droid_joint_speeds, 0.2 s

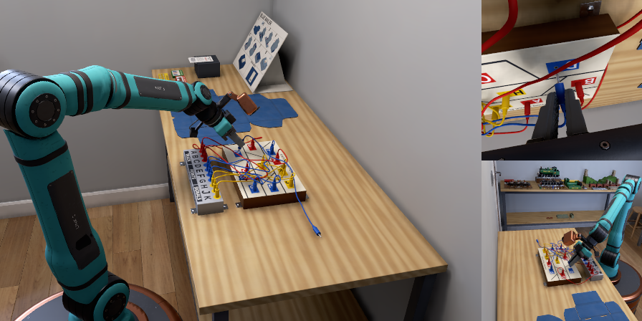R joints -31 -11 124 -37 40 61, 595 220 889, 64 -7 -77, 10 99 0, 10. Camera 20 -981 1604, 37 78 -51, 90 -43 1

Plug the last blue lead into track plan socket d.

[0.01, 0.01, 0.03, -0.03, -0.04, 0.03, 1.00]
